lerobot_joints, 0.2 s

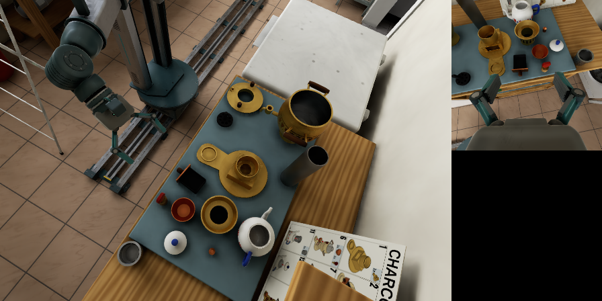R joints 66 92 129 137 46 -67 115, 517 -691 181, 77 -12 -62, -17 -99 -2, 96. Torso joints 658. Camera 746 -833 718, -10 39 -91, 88 47 11
{"j1.pos": 66.4, "j2.pos": 91.9, "j3.pos": 129.2, "j4.pos": 136.5, "j5.pos": 46.2, "j6.pos": -66.7, "j7.pos": 114.7, "grip.pos": 100, "t1.pos": 657.8}

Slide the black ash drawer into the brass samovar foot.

{"j1.pos": 64.4, "j2.pos": 90.4, "j3.pos": 119.9, "j4.pos": 127.1, "j5.pos": 50.7, "j6.pos": -62.9, "j7.pos": 110.8, "grip.pos": 100, "t1.pos": 657.9}
